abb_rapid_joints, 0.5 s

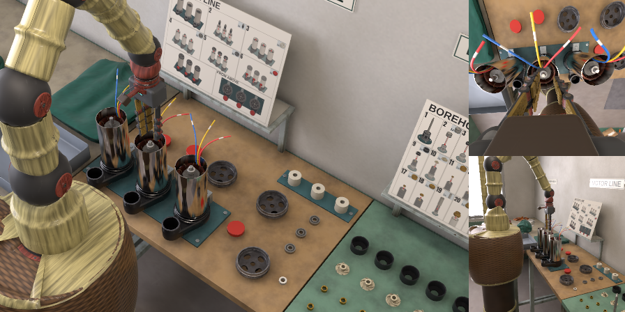R joints -11 0 38 111 -1 31 14, 447 80 282, 0 -1 -100, -4 -100 1, 31. Torso joints 387. Base. Camera -481 -851 1594, 56 39 -73, 60 -80 4
MoveAbsJ [-10.8,-0.2,37.9,111.2,-0.5,30.8,13.7], vmax, fine, tool0;
g_MoveTo 31.4;
Set_torso [386.9];
Set_base [0.0,0.0,0.0];

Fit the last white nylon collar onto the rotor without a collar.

MoveAbsJ [2.6,-4.0,37.6,114.8,-0.1,31.5,12.5], vmax, fine, tool0;
g_MoveTo 44.4;
